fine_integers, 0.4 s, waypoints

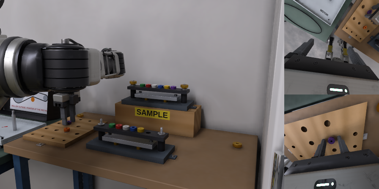R 525 -32 18, 1 0 -100, 94 -34 1, 38. L 367 168 244, 0 0 -100, 0 -100 0, 110. Base. Camera -471 -427 347, 97 9 -21, 9 -100 0
52457,-3162,1801,25660,18049,48,3793,36748,16812,24392,31401,22,6,11000,0,0,0

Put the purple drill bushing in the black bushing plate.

52448,-3162,1784,25661,18048,51,0,36746,16810,24392,31402,20,8,11000,-1,3,2
